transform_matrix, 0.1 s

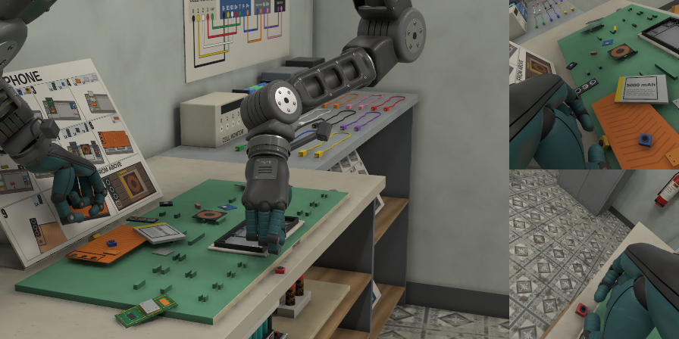R 47 3 28, -4 0 -100, -22 97 1, 8, tips 18 31 106, 18 63 108, 6 44 74, -10 40 66. L 354 32 46, -22 1 -97, 6 100 0, 9, tips 18 -30 106, 18 -64 108, 6 -44 74, -10 -40 66. Base. Camera -336 1023 419, 37 -90 -24, -93 -38 -1
right matrix: -0.974 -0.222 -0.045 0.047 -0.222 0.975 -0.004 0.003 0.044 0.006 -0.999 0.028; gripper: 0.008; thumb: 0.018 0.031 0.106; index: 0.018 0.063 0.108; middle: 0.006 0.044 0.074; ring: -0.010 0.040 0.066
left matrix: -0.973 0.063 -0.223 0.354 0.062 0.998 0.010 0.032 0.224 -0.005 -0.975 0.046; gripper: 0.009; thumb: 0.018 -0.030 0.106; index: 0.018 -0.064 0.108; middle: 0.006 -0.044 0.074; ring: -0.010 -0.040 0.066
base: 0.000 0.000 0.000

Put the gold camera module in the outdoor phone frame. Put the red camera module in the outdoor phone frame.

right matrix: -0.974 -0.221 -0.048 0.047 -0.221 0.975 -0.001 0.003 0.047 0.010 -0.999 0.027; index: 0.018 0.064 0.108
left matrix: -0.972 0.061 -0.225 0.359 0.059 0.998 0.016 0.033 0.226 0.002 -0.974 0.040; index: 0.018 -0.065 0.108
